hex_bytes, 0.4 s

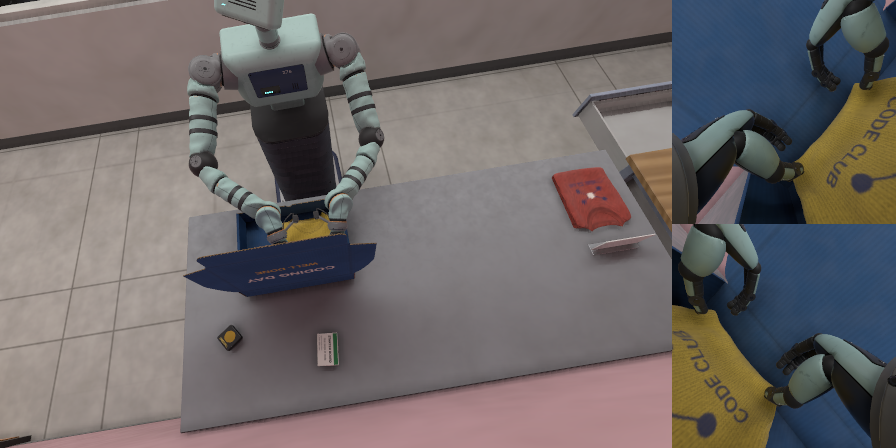R -193 1024 284, 19 88 -43, 35 -47 -81, 29, tips 12 19 104, 18 60 105, 3 60 105. L -71 1024 305, -4 88 -47, 7 47 88, 28, tips 13 -19 105, 18 -59 106, 4 -60 105. Base. Camera 1889, -5 92 40, 100 6 0

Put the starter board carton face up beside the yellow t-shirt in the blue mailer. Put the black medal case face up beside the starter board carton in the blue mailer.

80C8286E38747EA817A4E8008008008008008008008008008117A47037A17EF840A61800800800800800800800800800800800800
